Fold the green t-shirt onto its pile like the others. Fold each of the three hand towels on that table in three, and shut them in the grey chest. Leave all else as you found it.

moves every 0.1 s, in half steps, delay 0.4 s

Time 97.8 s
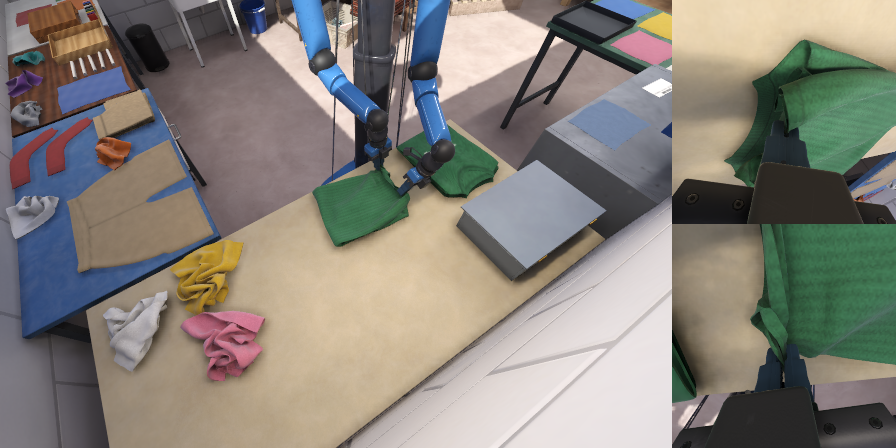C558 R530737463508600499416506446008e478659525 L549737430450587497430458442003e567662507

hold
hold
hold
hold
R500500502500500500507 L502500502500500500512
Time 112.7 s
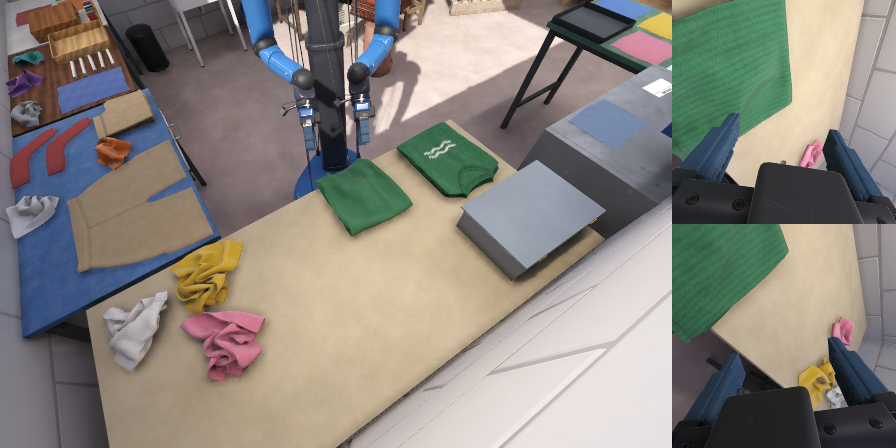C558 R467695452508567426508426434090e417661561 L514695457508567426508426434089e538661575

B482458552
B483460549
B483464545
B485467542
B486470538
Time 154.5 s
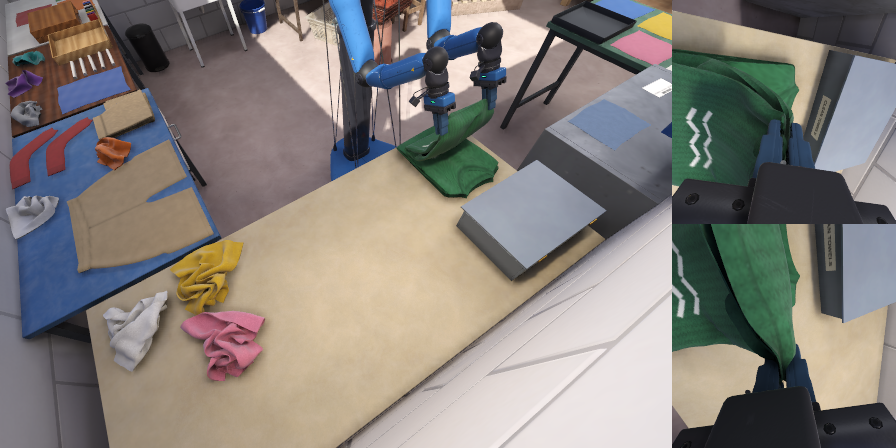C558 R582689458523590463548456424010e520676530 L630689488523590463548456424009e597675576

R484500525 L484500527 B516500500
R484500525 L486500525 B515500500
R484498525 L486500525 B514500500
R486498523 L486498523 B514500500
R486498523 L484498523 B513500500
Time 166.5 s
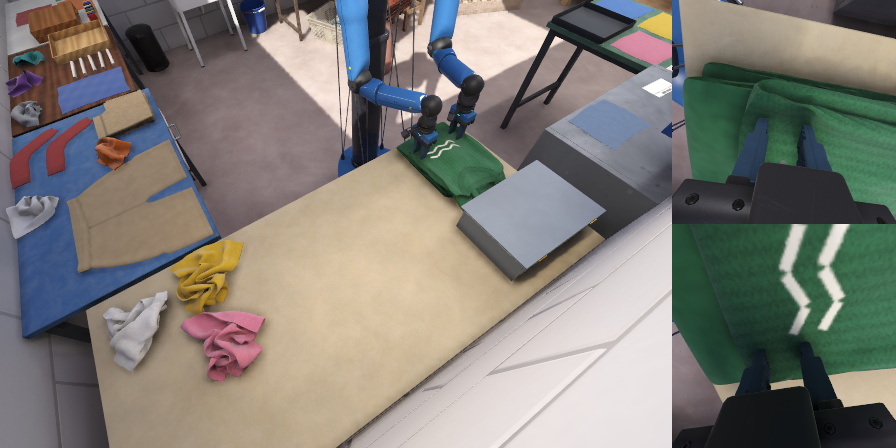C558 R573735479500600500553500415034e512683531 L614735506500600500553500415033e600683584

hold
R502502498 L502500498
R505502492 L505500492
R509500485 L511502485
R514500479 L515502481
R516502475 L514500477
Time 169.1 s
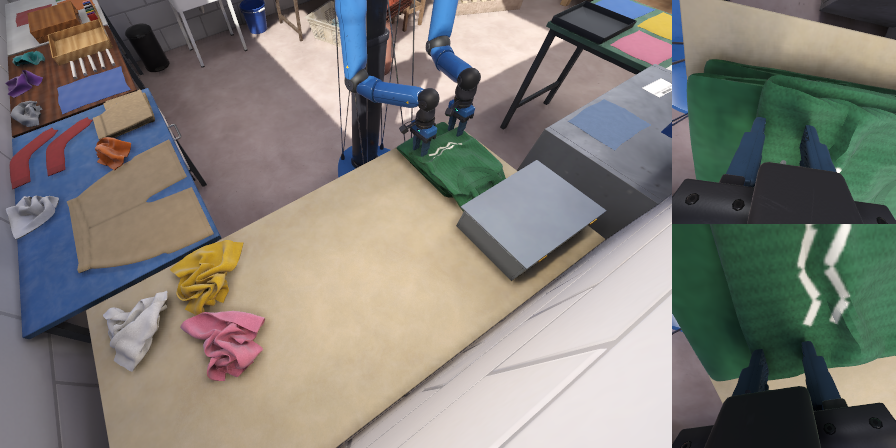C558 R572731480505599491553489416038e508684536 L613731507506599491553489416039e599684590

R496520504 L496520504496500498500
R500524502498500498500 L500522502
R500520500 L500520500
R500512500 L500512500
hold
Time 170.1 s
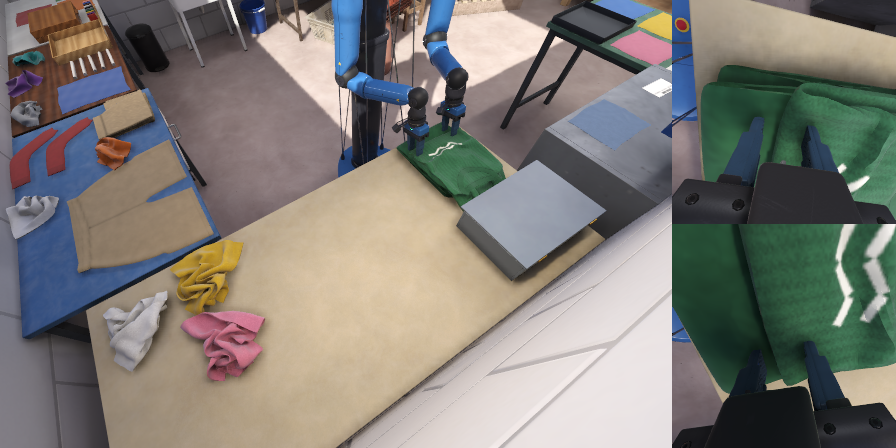C558 R570736484510598484552481417042e500683541 L610736511510598484553481417042e598683599

R504500494494500496479 L504500494494500494480
R503498492490500495500 L506500496492500495500
R504500494489500493483 L506500494490500495493
R506500494487500491500 L504500494487500491500
R506500494483500489492 L504500494483500489492
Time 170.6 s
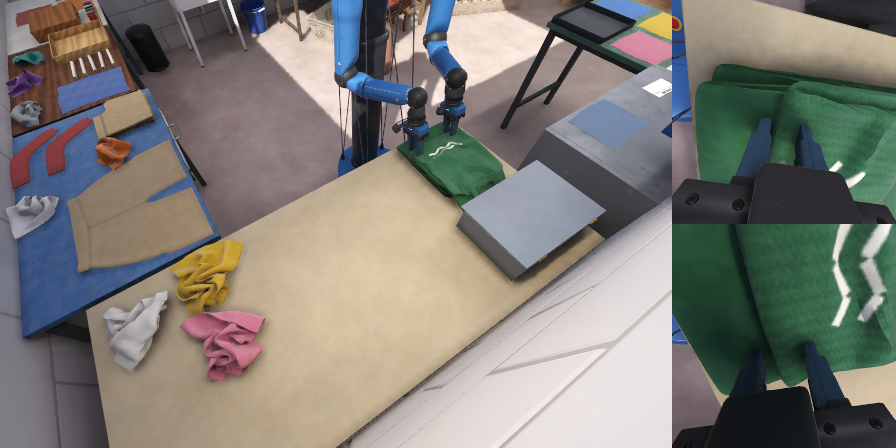C558 R570736483512597481552477418031e499683542 L611736509513597481552477418021e598683600

R505500492481500489500 L504500494481500489500
R505502492483500489500 L506500494483500489500
R504502494489500493500 L504500494489500493500
R502502496496500496500
L502502498498500500496
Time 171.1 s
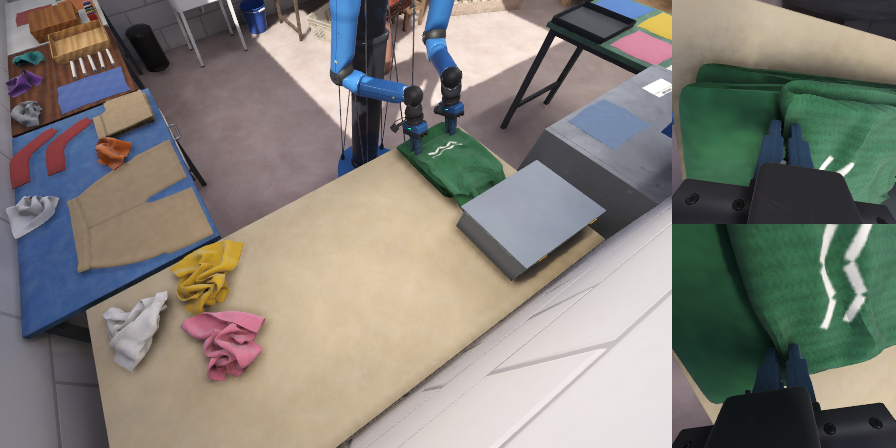C558 R571735482520592468549462422010e494682545 L612736508520592468549462422008e598683607

R502502498500500500495 L502502498
R502502498500500500495
R502502498500500500495
hold
hold
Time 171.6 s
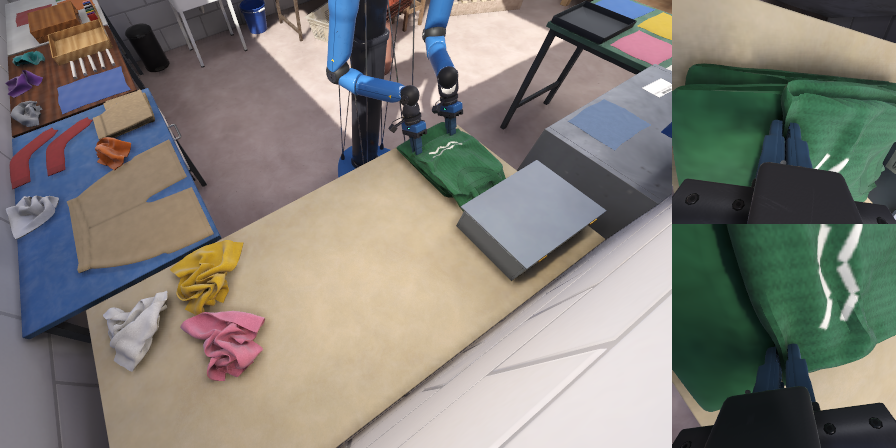C558 R572735481524590463548456424010e491682547 L612735507523590463548456424006e598682609

hold
R500504498
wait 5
R498498502 L500494502500500498500
R496492504498500500500 L496488506
R493490511 L493490511498500498500
R487490517498500498500 L489492517
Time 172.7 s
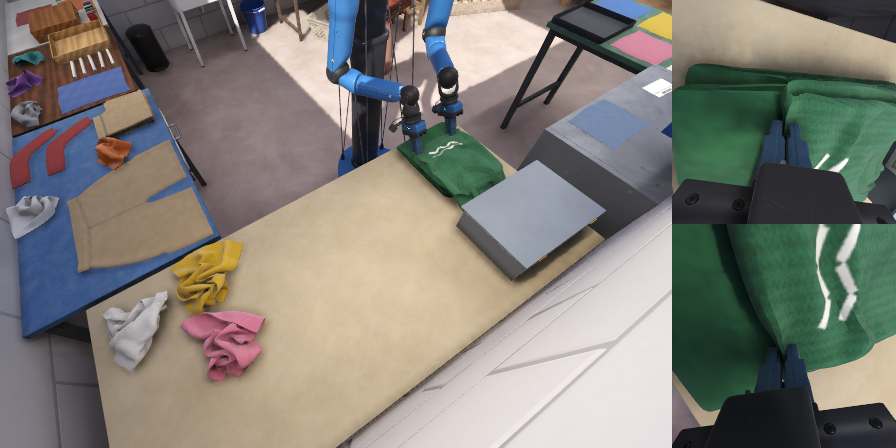C558 R572735481524590463548456424008e491682547 L612735507523590463548456424006e598682609

R484492523 L486492523
R482496527 L482496527498500500500
R482500527498500500500 L482500527498500498500
R484500527 L482502527
R484502527 L484500525
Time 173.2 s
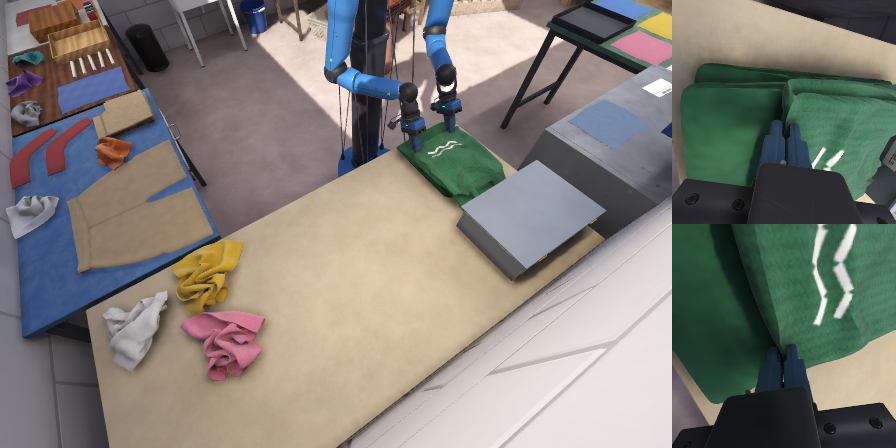C558 R570733484525589461547454425007e487681549 L610733510524589462548454425005e599681613

R484504527 L484502527
R484504525 L484506527
R484506525 L486508527
R488506521 L488506521
R491506517 L491504515
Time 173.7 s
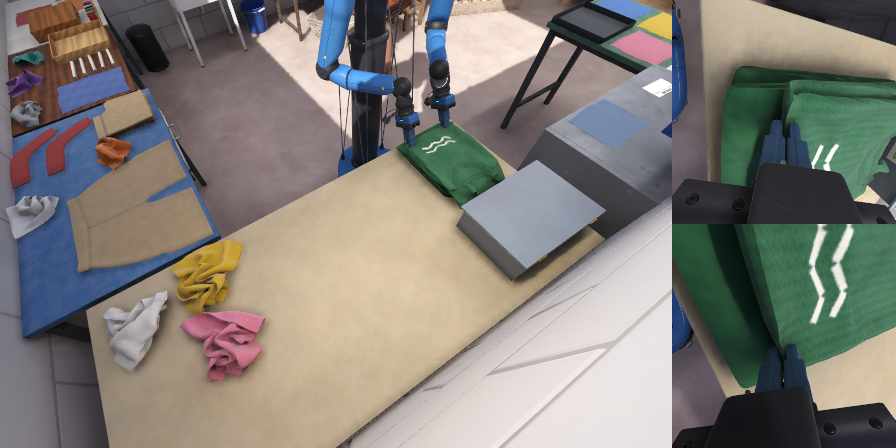C558 R565733491525589461547453425007e479678550 L605733518525588461547453425005e602679621

R495504508 L494502506
R498502502500500500500
hold
hold
L500500502
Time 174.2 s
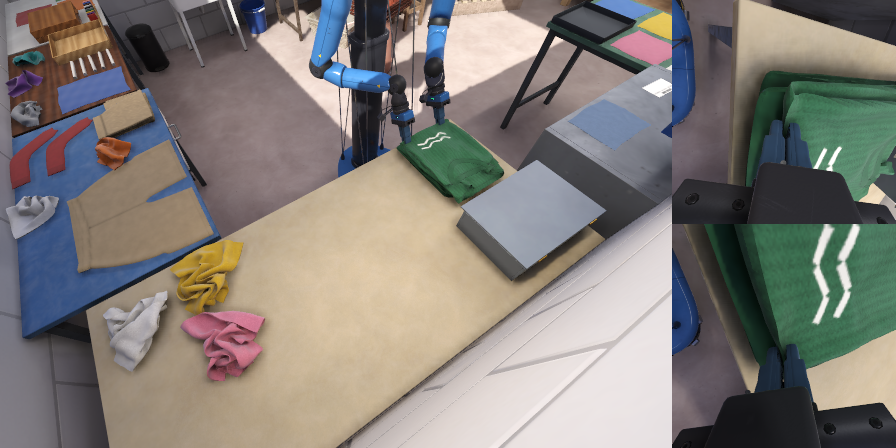C558 R562734497525588460547453425008e474677550 L602734523525588461547453425005e605678624

R496500504502500500500 L498500504
R493498511504500502500 L495498508502500502500
R489498517506500506500 L489498517506500506500
R486500523509500507500 L486500525511500507500
R484502527511500507500 L484502527511500507500
R482504527512500505500 L482502527510500505500
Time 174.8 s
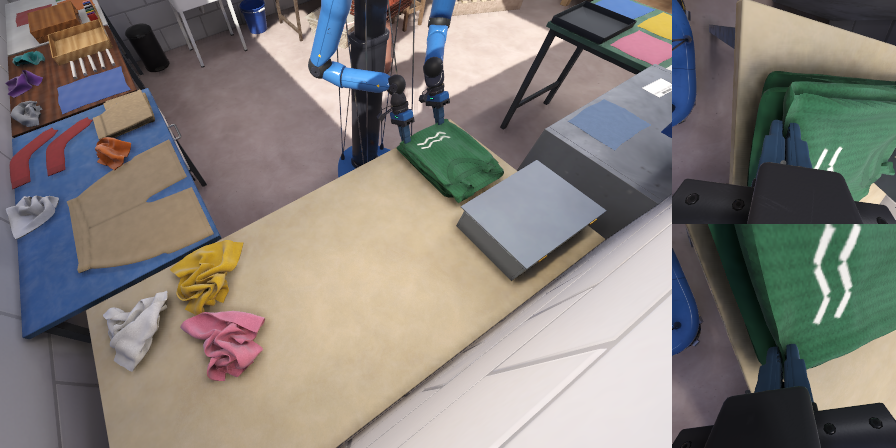C558 R562734497525588460547453425008e473676550 L602734523525588461547453425005e605678624

R484506525510500505500 L484504525508500505500
R487506519506500506500 L489506519508500505500
R493506513504500504500 L493506513
hold
hold
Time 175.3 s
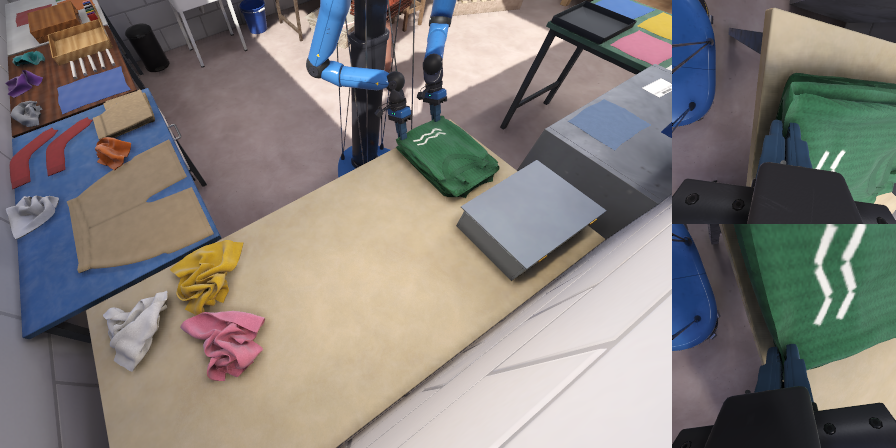C558 R558734504520593469549463421008e471675550 L598734530520593468549462422005e607677626

hold
hold
R500502500502500500511 L500502500500500500512
R498502502502500500523 L498502502500500500524
R496504504 L496504506
R494504506 L495504508502500502500
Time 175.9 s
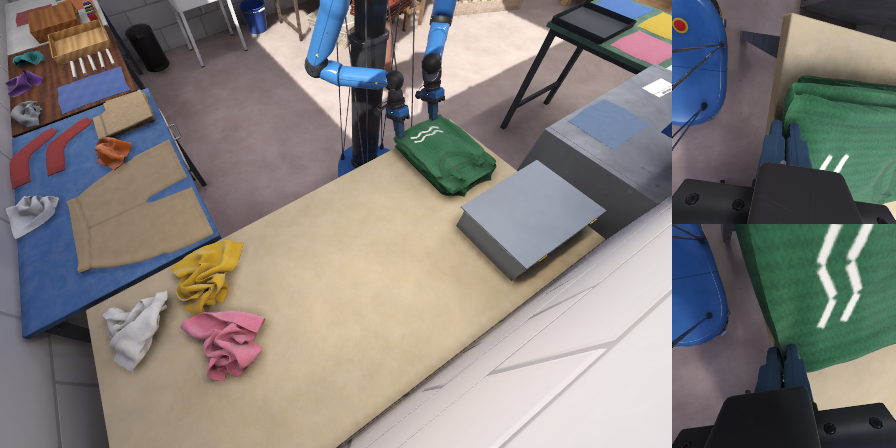C558 R556735506518594471550465421008e470675549 L596735532519594471550465421006e608677626

R495504508 L495504508
R496502506 L496502506
R498502504
hold
L500500500
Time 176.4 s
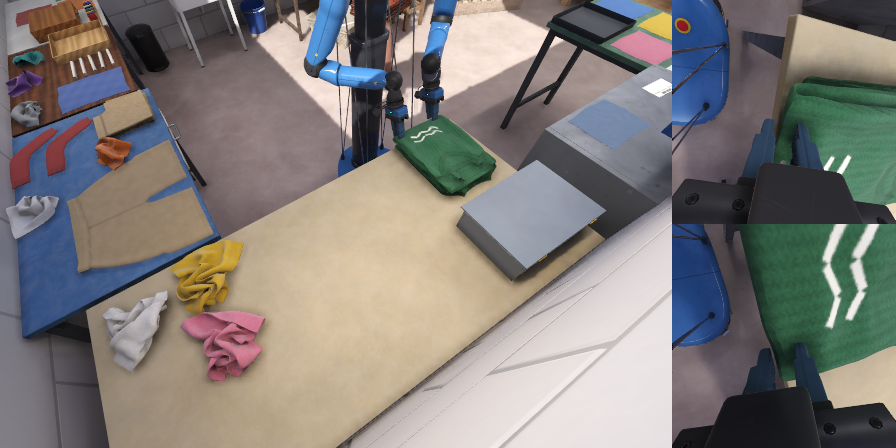C558 R555736507518594471550466421031e469675549 L595736534518594471550466420030e609677627

hold
R500496500 L500498500
R502480498502500502500 L500480500502500502500
R504462496506500506500 L502462496506500504500
R509452489511500507500 L507454487510500505500
R514454479513500509500 L514454479513500507500
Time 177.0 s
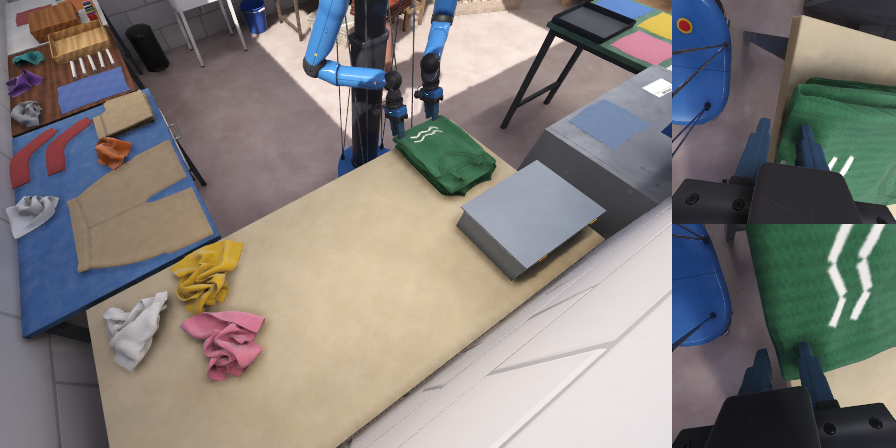C558 R555736508518594471550466420031e468674549 L595736534518594471550466420030e609676627

R523462460513500509500 L523462462515500509500
R532472445513500509500 L532472447515500509500
R541480433513500509500 L539478435513500507500
R546484424513500507500 L545482426513500507500
R546488424513500507500 L545488426513500507500
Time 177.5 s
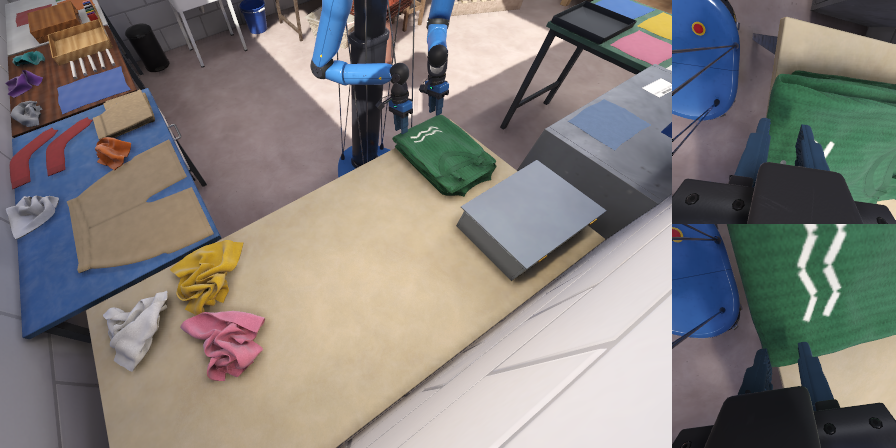C558 R558725503512597480552477418031e480679550 L598725530512597480552477418030e602680619

R545492428511500507500 L543494429513500507500
R545498434509500507500 L543498431508498505500
R543502439506500506500 L543502431506498504500
R541504439506500504500 L541506431506500504500
R541508439506500504500 L541508433506500504500
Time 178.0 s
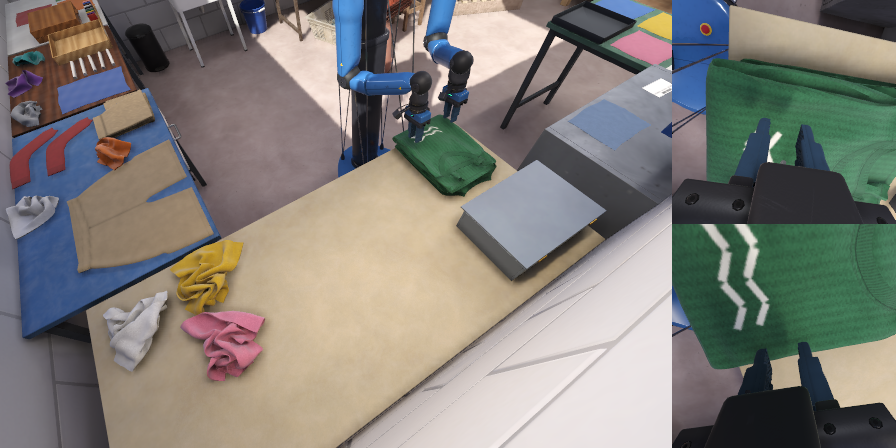C558 R570721483505600492553491416031e507684536 L610721510505600493553491416030e598684591

R540514441504502504500 L541512435504500504500
R538516447504500504500 L538516441504500502500
R529522460 L527522458
R518524473 L518524473500500500500
R507516489 L507516489
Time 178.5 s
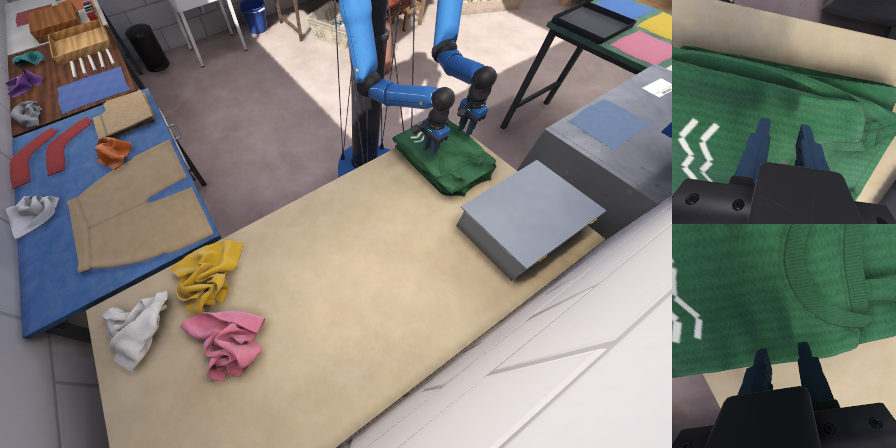C558 R582723466500600499553499415031e524680520 L622723491500600499554499416030e604680568

hold
hold
L500498500
hold
R500504500 L500504500
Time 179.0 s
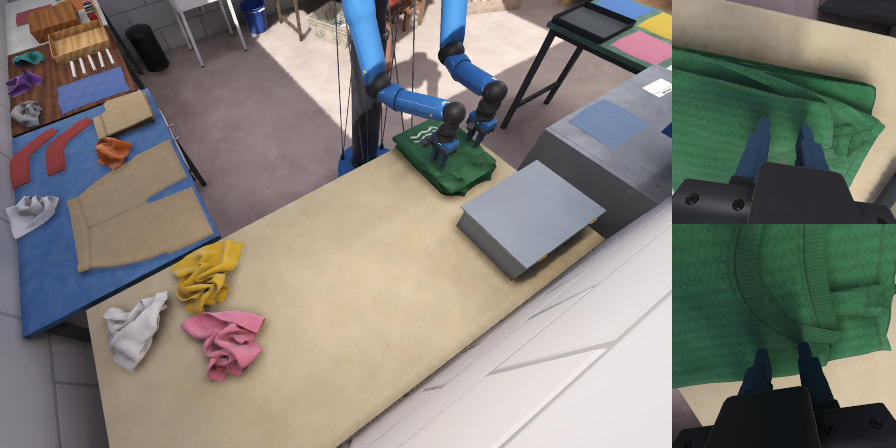C558 R586728460499600501554501416031e529678514 L626728485500600501554501416030e606678561

R500508500 L500508500
R500512500 L500512500
R500514500 L500514500
R500516500 L500516500
R500516500 L500516500
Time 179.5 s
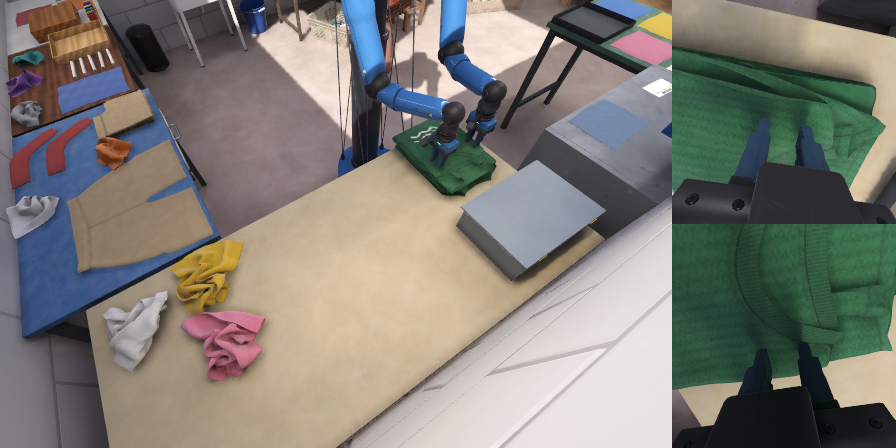C558 R586729460500600500554500416031e529678515 L626729485500600500554500416030e606678562

R500514500 L500514500
R498510502 L500510502
hold
R500500500
L498500500
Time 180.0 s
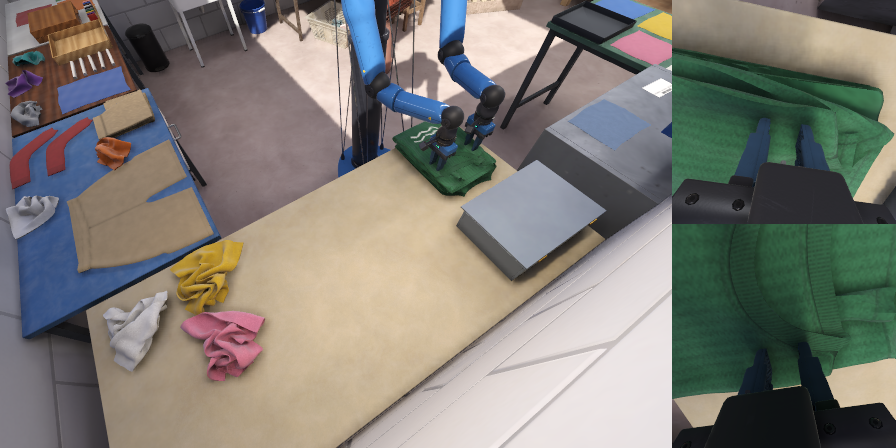C558 R586733460500600500554500416031e529678515 L626733485500600500554500416030e606678562

hold
R500500500
R500506500 L500506500
R500512500 L500512500
R500510500 L500510500
hold
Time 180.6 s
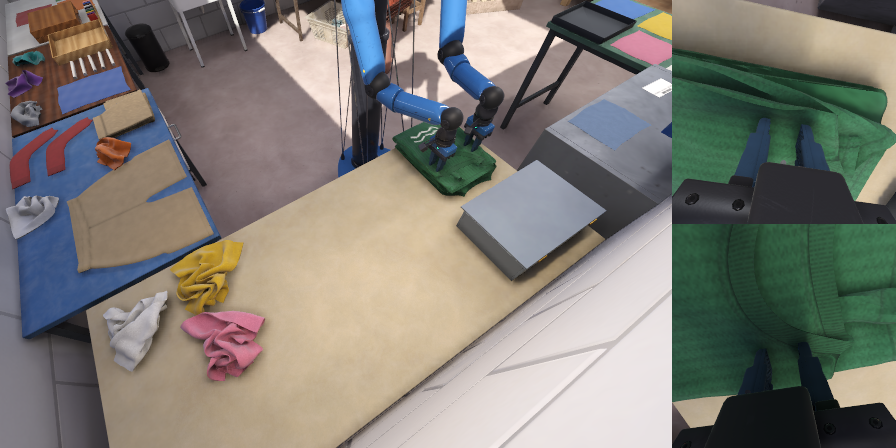C558 R586734460500600500554500416031e529678515 L626734485500600500554500416030e606678562

hold
R504502496 L504502496
R507502489 L505502492
R511500483 L509502485
R514500479 L514502479
R516502475 L516502477
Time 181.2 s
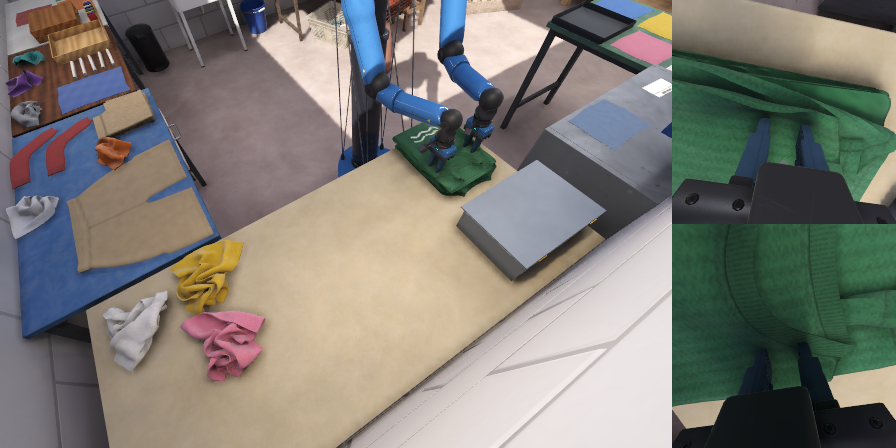C558 R586735460500600500554500416031e529678515 L626735485500600500554500416029e606678562

R514502475 L514502477
R514500477 L512502479
R514500477 L514500479
R514500477 L514500479
R514502477 L512502479
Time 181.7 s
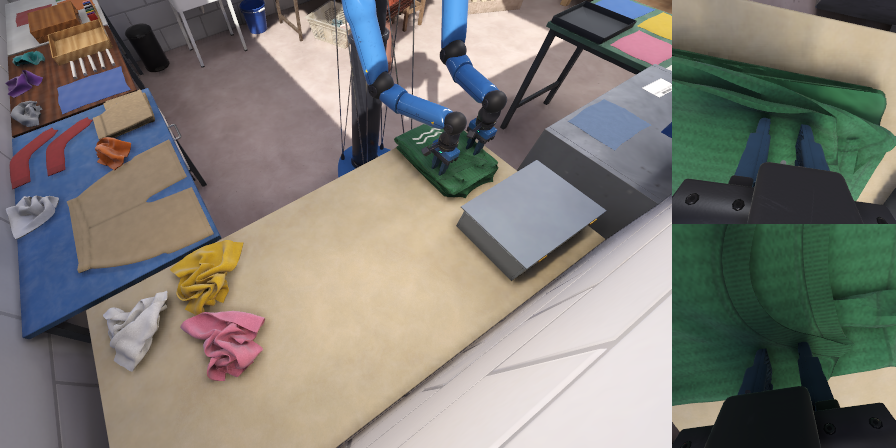C558 R589735455500600500554501416031e533675510 L629735480500600500554500416030e608675557

R511502481 L511502483
R509500485 L509502487
hold
hold
hold
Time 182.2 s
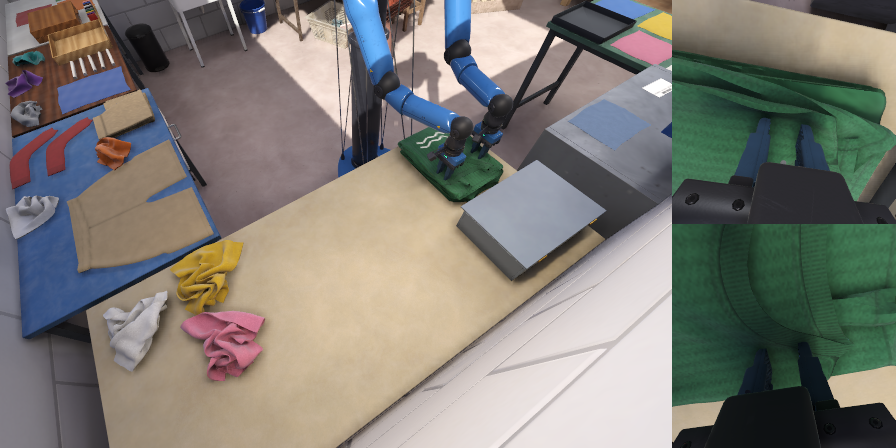C558 R593735449499600501554501416031e538672505 L632735475500600500554500416030e610672551

R495502508 L495502508
R489502517 L489502517
R486502523 L488502521
R486502523 L488502521
L489502517
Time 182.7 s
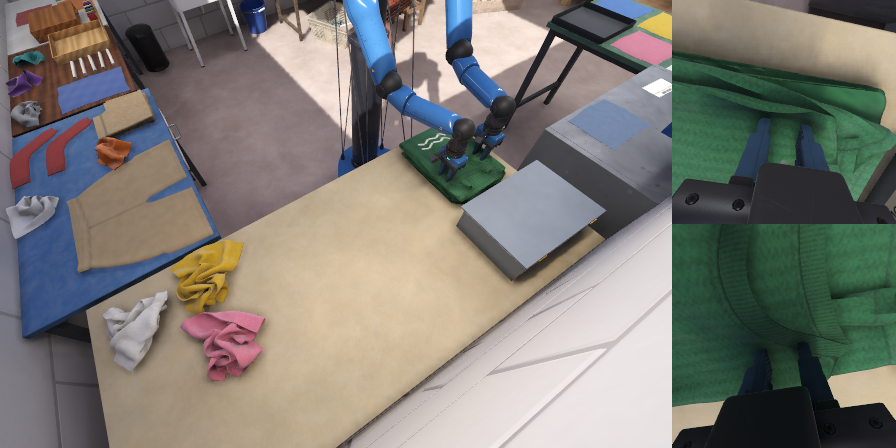C558 R594735448500600500554500416031e538672505 L633735474500600500554500416030e610672551

R496502506
L498504502
hold
hold
hold
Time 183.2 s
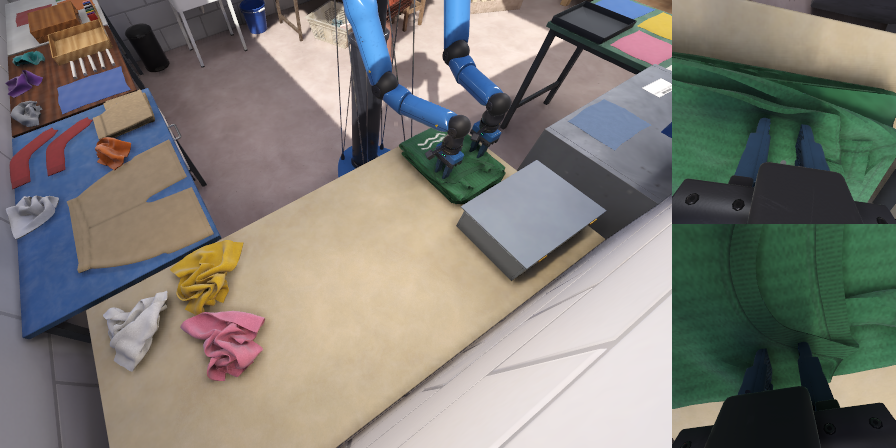C558 R591735452500600500554500416031e535674508 L630735478500600500554500416030e609675555

R504500494 L504500494
R511500483 L509502485
R514500479 L513502481
R512500479 L513498481
R509486485 L509484487
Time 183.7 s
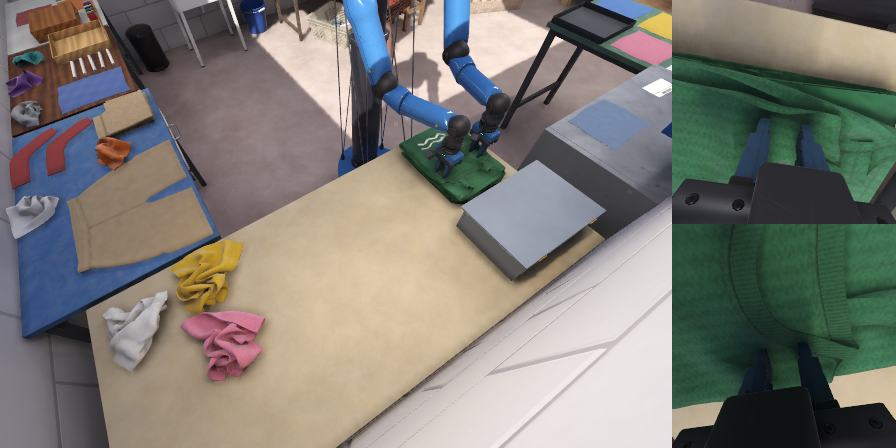C558 R591735452500600500554500416031e535674508 L630735478500600500554500416030e609674554

R504470494500502498497 L504470494498502500497
R500460500500506498496 L500462500498506498500
R500460502498512498500 L500462502500512496495
R502468500498522496500 L500468500500522494500
R502476498499528492500 L502474498500528494500
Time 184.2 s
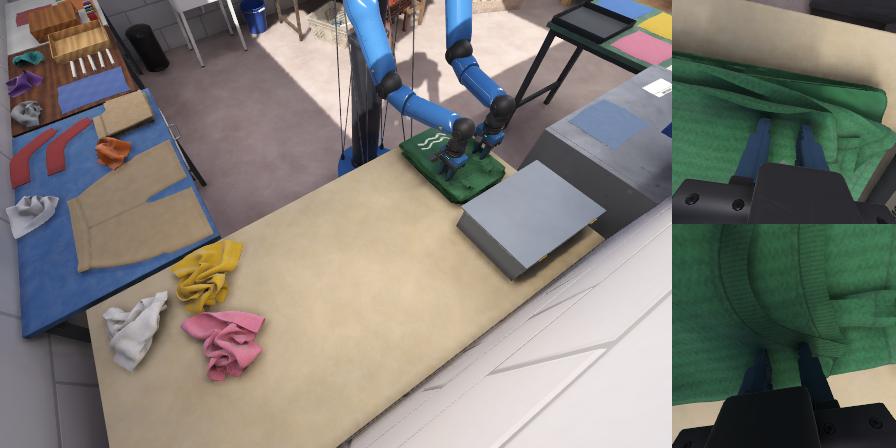C558 R594733448500600500554500416031e538672505 L633733474500600500553500415030e611672551

R502482496499530492500 L506480496499530492500
R504482494499530492496 L506482496497530492497
R506482494497532492500 L506484496497532492500
R506482494497532492500 L508482493499532492500
R505484492499530492500 L510484493499530492500
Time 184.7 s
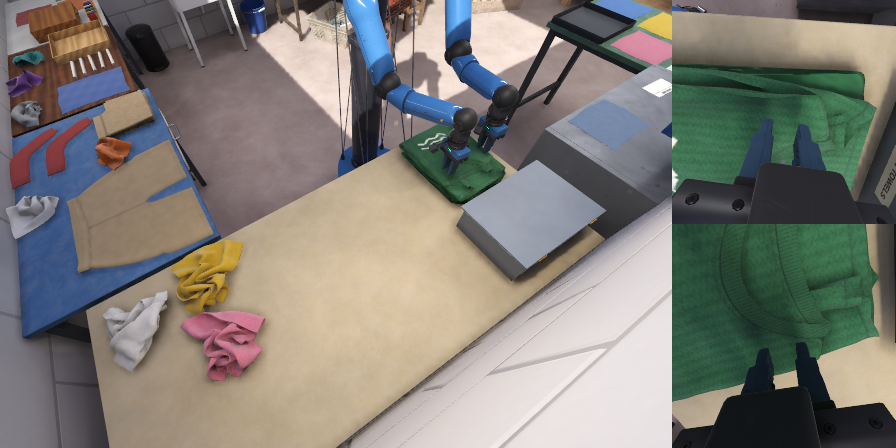C558 R594724447505600499537497407027e536673506 L633724474504600499537497407025e610673551

R505486490500530494495 L509484491497530492496
R505486488498532494500 L509486491497532492500
R505486488497532492500 L511488491499532492497
R505488488499530492500 L513488489499530492500
R507488485499530492496 L513488487497530492500
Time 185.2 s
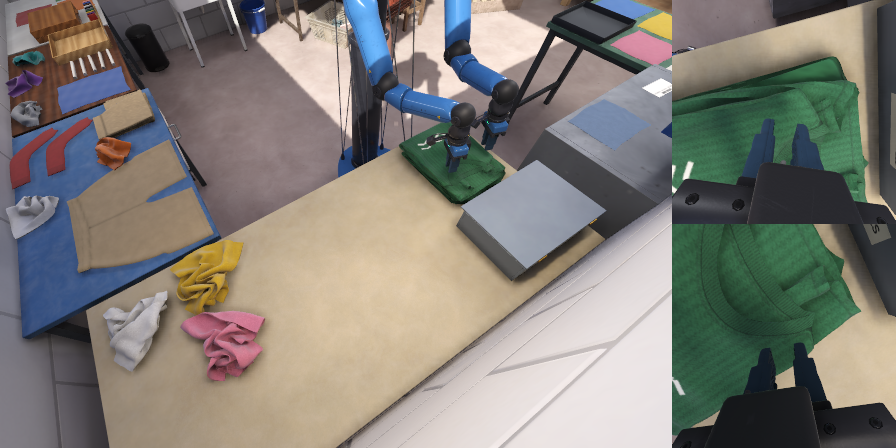C558 R596720445511599495508494400018e535673506 L636720472511599495508494400018e609673552

R507488483497532492500 L513488487498530494500
R507490483497532492497 L515490487500530494496
R509492483497530492500 L515490485497532492500
R511492481497530492500 L515492485497532492500
R508492479497530492500 L517494485497530492500
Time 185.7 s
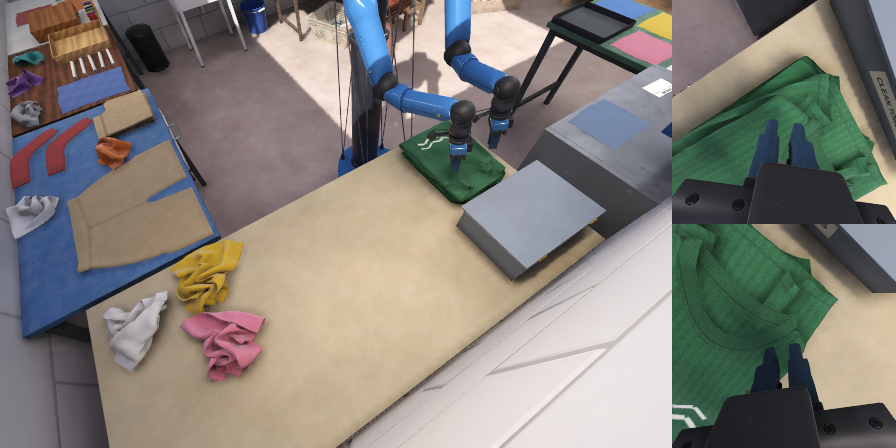C558 R597717442515598490480493402014e535673505 L638717469515598490480493402015e609673551

R508492477497530492500 L519494483497530492497
R508494477499532492500 L519494483499532492500
R510494477499532492496 L519494481499532492500
R510496477498530494500 L519496481497530492500
R510496475498530494490 L520496478497530492495
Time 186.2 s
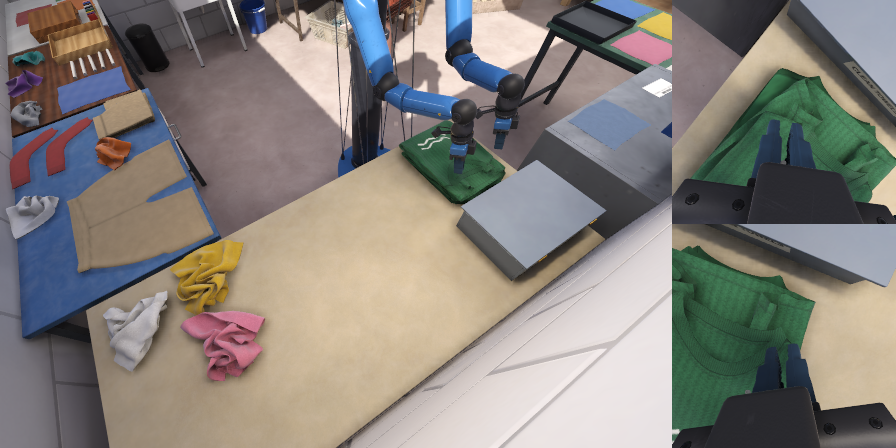C558 R600714436519597482449494414011e536672504 L643714464518597482449494414006e611672550

R510496473497532492500 L522496478497530492500
R510498473497530492500 L520496478497530492500
R508498479500524494500 L517498483498524494500
R507498485500516496500 L513498487500516496500
R501500492498508498500 L508500493500510498500
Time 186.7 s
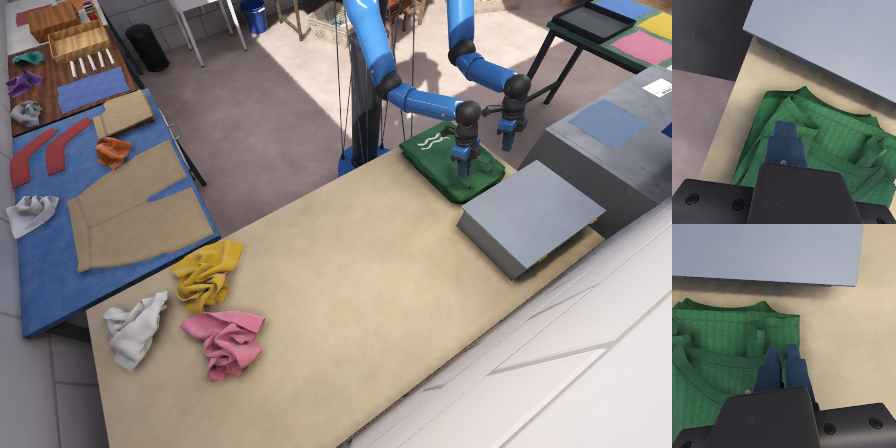C558 R602713429518595475426497433000e539670501 L649713459519595475426497433000e613670548

R500498498
R500498502500500498500
L498498502
R500500500500500500500
hold
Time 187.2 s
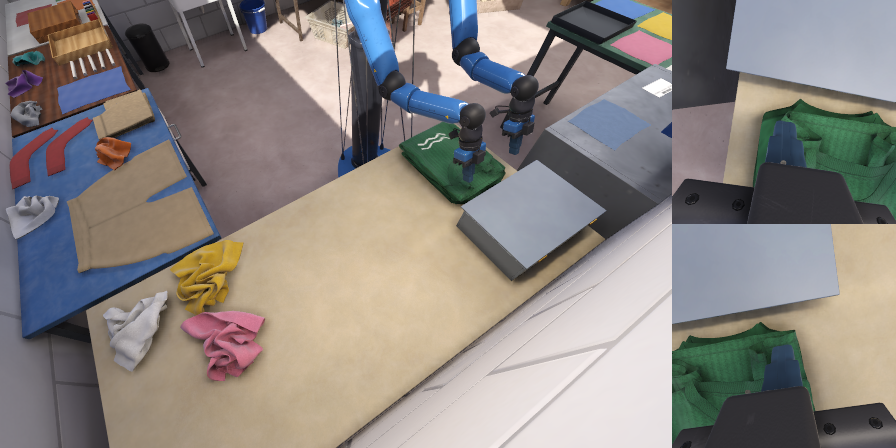C558 R604713425518594471416500446000e540669500 L652713455518594471415500447000e615669546

R498498500500500500510 L498500498500500500510
R486498501500500500506 L483502491500500500507
R470498500502500502509 L465504485500500500513
R452496498 L446508476502500500500
R440492497502500502512 L436516471502500502522
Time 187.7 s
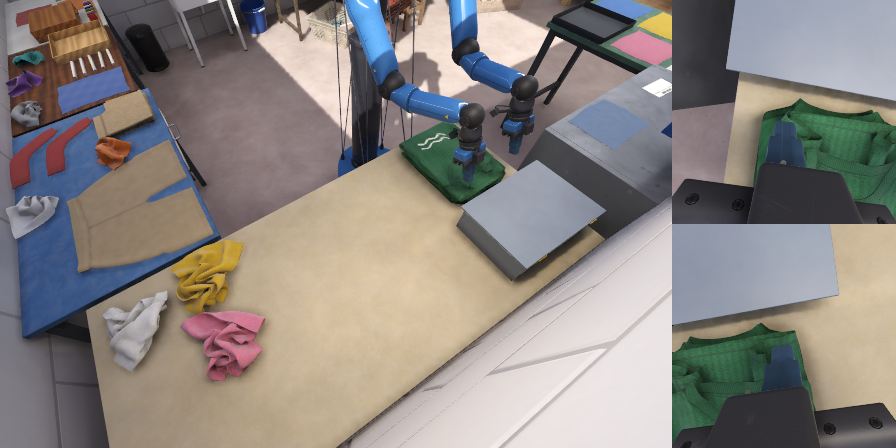C558 R604713425518594471416500446000e540669500 L652713455518594471415500447000e615669546

R436494497504500502500 L435524469
R436494497504500502505 L442530472502500502508
R436494499 L452536476
R436494499502500504505 L460538479502500500504
R436494499504500504500 L469544484
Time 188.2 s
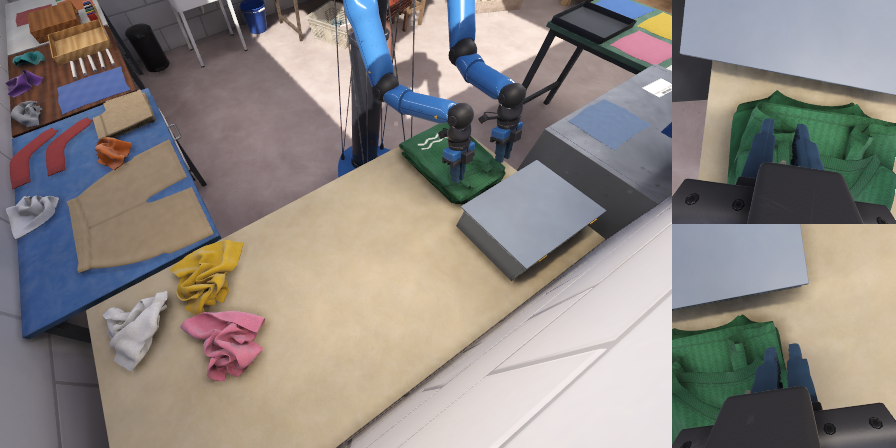C558 R593712424517595473416500446012e535672502 L640716449517595472415500447022e611668543

R438492497504500502505 L475546486500500502500
R436494497504500502500 L483544491
R438494497502502504503 L490536495
R450496500502502504500 L496518498
R464496501502500502500 L500506500
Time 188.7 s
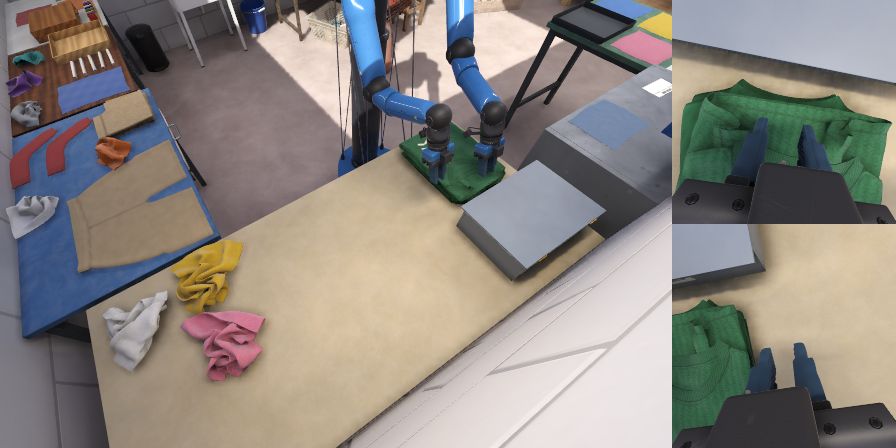C558 R575710424516596476416500446027e527675504 L629727443517595474416501447034e607664538

R482496499 L502506502
L500512500
R500500500 L500516500
L500514500
L500508500
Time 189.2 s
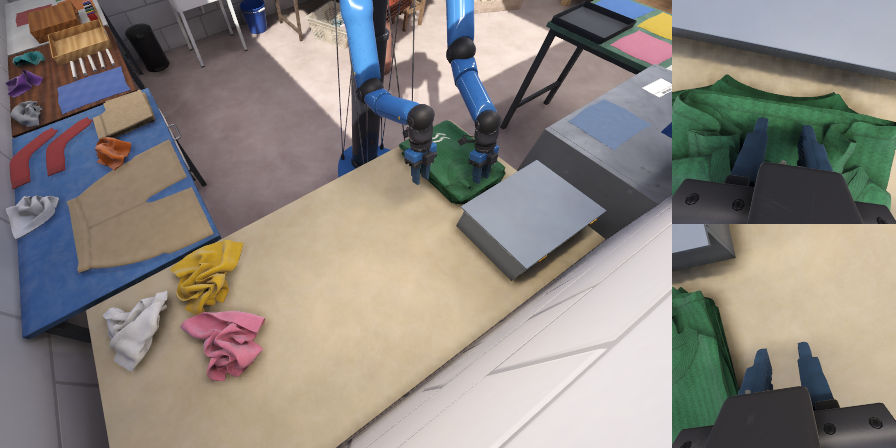C558 R561709423514597478416500446030e521677505 L627734442516595474415500447034e606662535

hold
hold
hold
hold
hold
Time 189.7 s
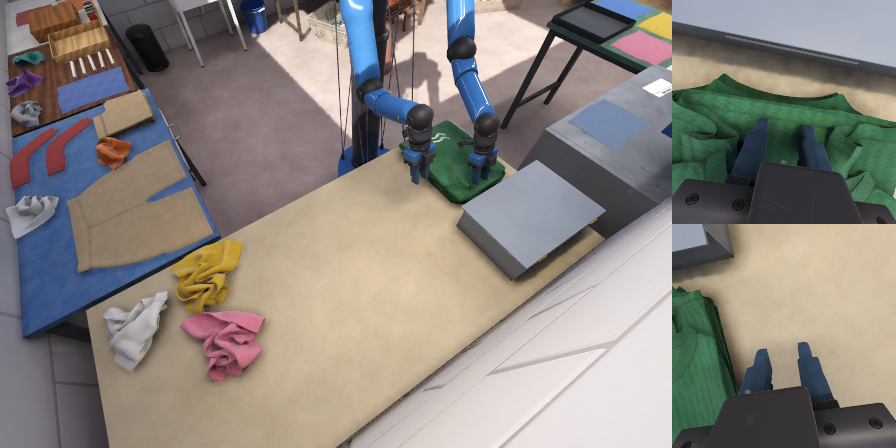C558 R561709423514597478416500446030e521677505 L626736442516595474415500447034e606661534

L497506508
L491506517
L488506521
L488506523
L491506517
hold
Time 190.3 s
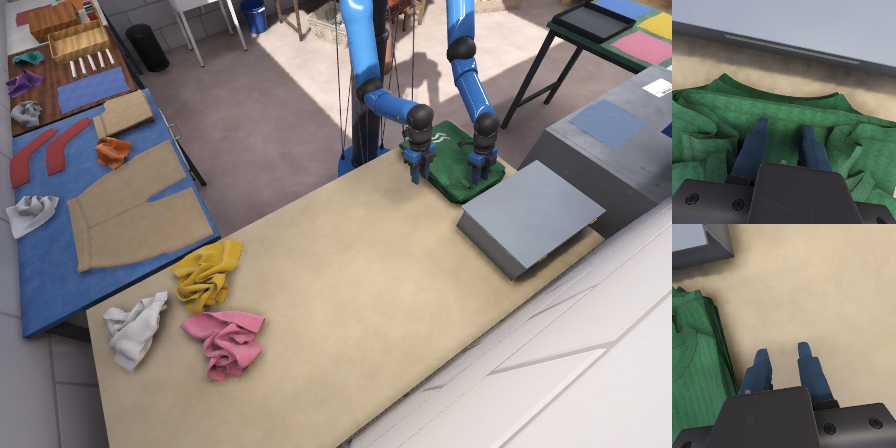C558 R561709423514597478416500447030e521677505 L626736443516595474415500447034e606663536

hold
hold
R512510499504498496495 L502502498502500500497
R528520500509496491484 L507492491502500500492
R542532501513496485500 L508466493
